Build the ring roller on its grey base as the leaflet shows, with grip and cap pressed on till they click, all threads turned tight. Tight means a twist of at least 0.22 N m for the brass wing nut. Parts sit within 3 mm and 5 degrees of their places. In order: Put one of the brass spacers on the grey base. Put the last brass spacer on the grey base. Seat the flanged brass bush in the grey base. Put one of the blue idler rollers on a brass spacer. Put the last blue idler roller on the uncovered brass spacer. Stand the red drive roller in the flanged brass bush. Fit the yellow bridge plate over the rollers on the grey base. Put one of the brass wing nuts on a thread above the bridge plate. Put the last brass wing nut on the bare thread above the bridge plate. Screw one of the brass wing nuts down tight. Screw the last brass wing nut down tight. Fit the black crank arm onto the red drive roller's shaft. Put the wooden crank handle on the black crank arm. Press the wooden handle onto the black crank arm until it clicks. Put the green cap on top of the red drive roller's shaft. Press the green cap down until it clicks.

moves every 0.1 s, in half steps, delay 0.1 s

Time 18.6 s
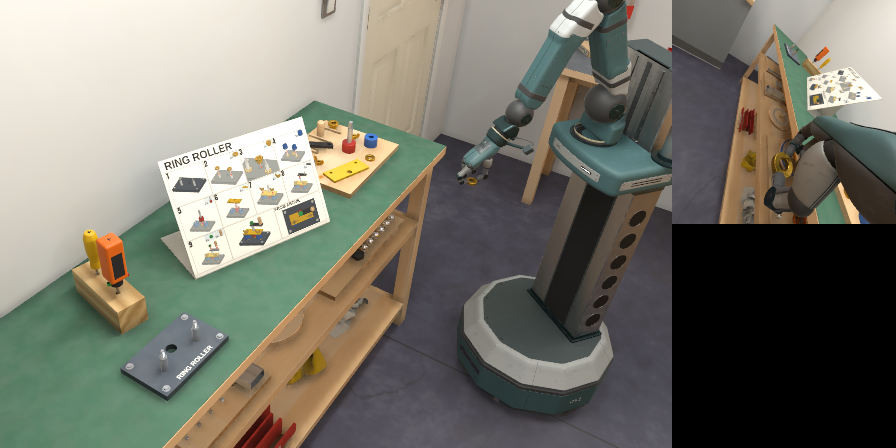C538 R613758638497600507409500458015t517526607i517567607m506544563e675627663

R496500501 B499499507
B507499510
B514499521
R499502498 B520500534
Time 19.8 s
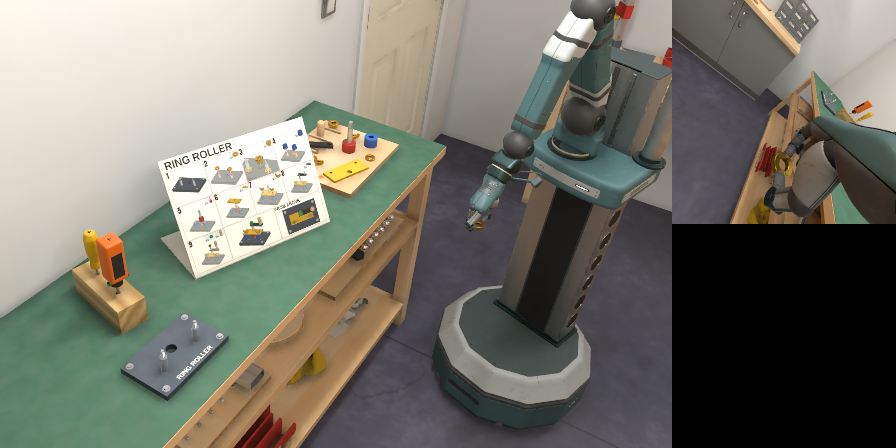C538 R608758584495600505431500427015t517526607i517567607m506544563e658627633

B550504581
B548504578
B546504575
B544504569
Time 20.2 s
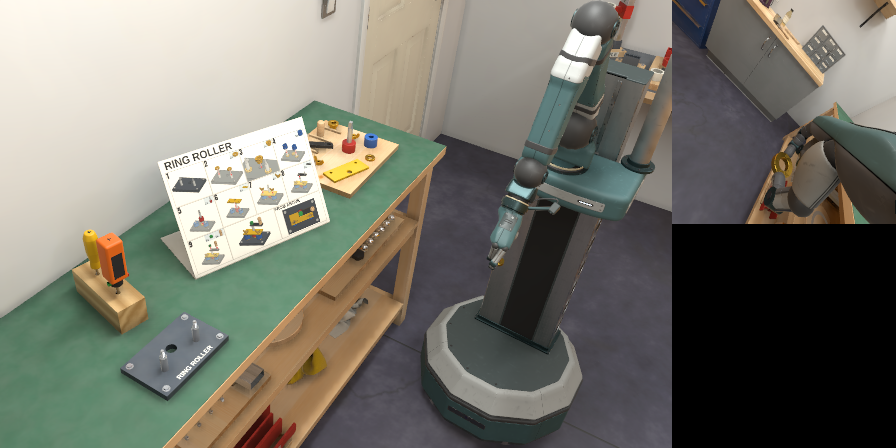C538 R615759549494600504451500413014t517526607i517567607m506544563e652627609

R500500500 B540503561
B534503552
B528502545
R501498503 B522502534
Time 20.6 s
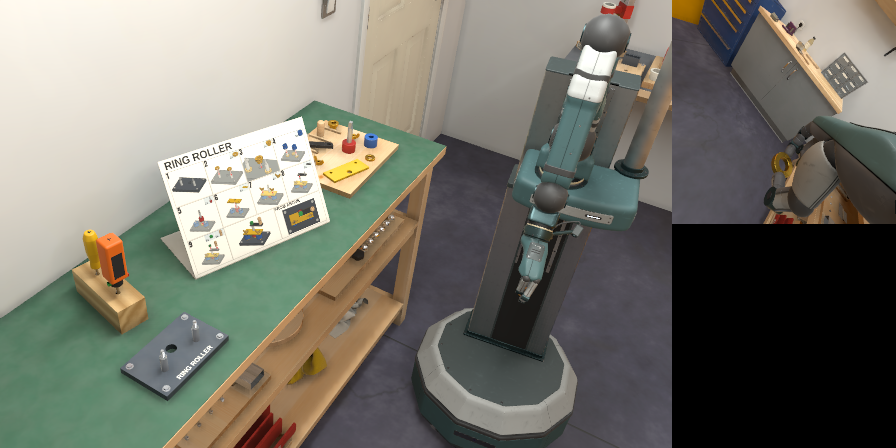C538 R626759524493600503468501405014t517526607i517567607m506544563e652627589

B516502523
R499500502 B510501513
R499500502
R499498502
